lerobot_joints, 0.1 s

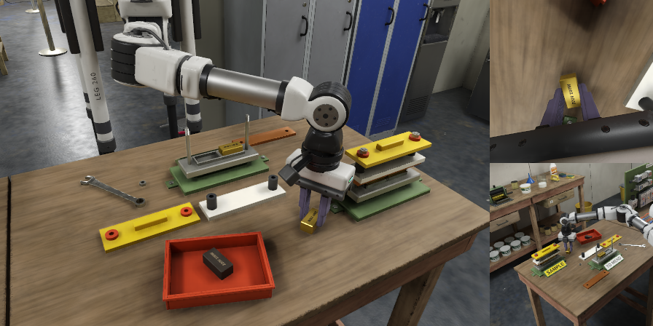R joints 24 97 -98 69 -81 85 106, 866 112 884, 1 0 -100, -88 -47 0, 25. Torso joints 613. Base. Camera 1266 -254 1343, -74 40 -55, 47 88 1
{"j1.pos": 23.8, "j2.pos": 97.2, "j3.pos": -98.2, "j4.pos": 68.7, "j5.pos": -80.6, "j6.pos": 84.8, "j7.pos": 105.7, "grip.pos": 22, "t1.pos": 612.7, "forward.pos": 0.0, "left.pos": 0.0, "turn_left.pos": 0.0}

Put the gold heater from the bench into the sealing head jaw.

{"j1.pos": 24.9, "j2.pos": 98.6, "j3.pos": -97.3, "j4.pos": 70.3, "j5.pos": -79.7, "j6.pos": 85.8, "j7.pos": 106.8, "grip.pos": 17, "t1.pos": 612.8, "forward.pos": 0.0, "left.pos": 0.0, "turn_left.pos": 0.0}
